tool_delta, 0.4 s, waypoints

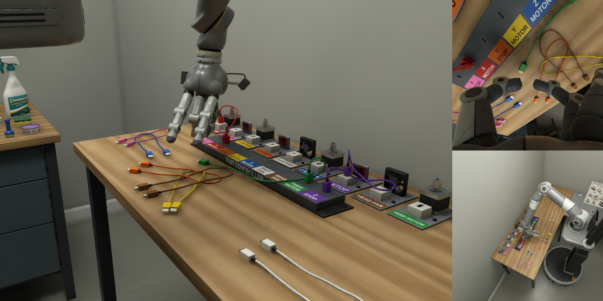R -60 303 1027, -10 99 -10, -28 -13 -95, 20, tips 0 -23 158, 30 125 157, 0 20 160, -30 125 157. Base. Camera 378, 0 31 95, 100 1 0

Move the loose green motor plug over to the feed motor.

R503488565507509496501t500499500m500501500r500500500 B500500500
